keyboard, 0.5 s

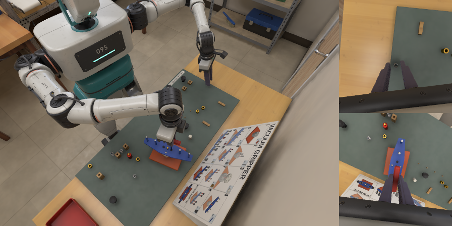R -3 677 286, 0 100 0, 34 0 94, 15. L 204 813 695, 19 98 -8, -39 0 -92, 30. Base. Camera 863, -1 86 52, 100 2 0

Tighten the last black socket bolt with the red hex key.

R> f3 e40 x15
